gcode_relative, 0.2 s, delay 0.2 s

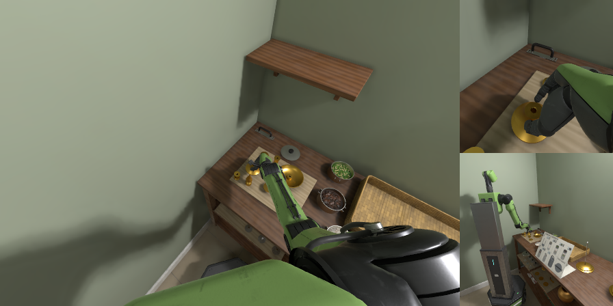R 574 -261 53, 30 32 -90, 73 -68 0, 23, tips 15 21 124, 15 73 125, 6 44 74, -10 40 66. Base. Head -14 54. Camera 121 -18 845, 57 -14 -81, -24 -97 0

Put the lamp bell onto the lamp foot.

G91 G1 X0.0 Y0.0 Z0.0 A0.0 B0.0 C0.0 S13.7
M100 (thumb) 0.1 3.1 0.0
M100 (index) 0.1 -3.0 0.1
